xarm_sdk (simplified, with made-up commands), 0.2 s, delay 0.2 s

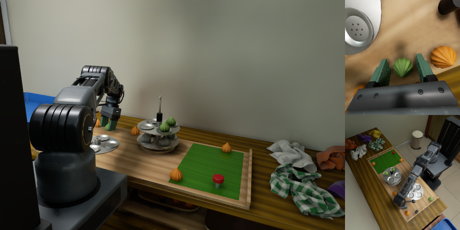R 598 251 36, -24 8 -97, 35 94 -1, 58. Base. Camera -344 -404 466, 91 30 -30, 33 -94 7
arm.set_servo_cartesian([598.0, 251.0, 36.3, -179.5, -14.7, 159.4])
arm.set_gripper_position(524)
base.move(0.0, 0.0, 0.0)

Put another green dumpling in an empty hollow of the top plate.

arm.set_servo_cartesian([597.4, 250.3, 36.2, -179.5, -14.7, 159.4])
arm.set_gripper_position(325)
